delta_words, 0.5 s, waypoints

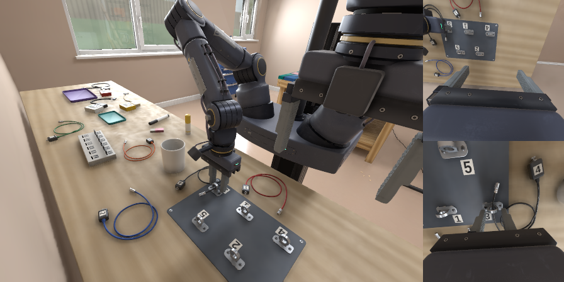R 40 400 427, 0 100 0, -69 0 72, 35. L 149 134 188, 0 100 0, 69 0 -72, 110. Base. Camera 426, 3 51 86, 100 -5 0

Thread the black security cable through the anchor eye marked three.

R left 20 down 7 near 19 cw 5 L right 0 tipaway 0 B500500500
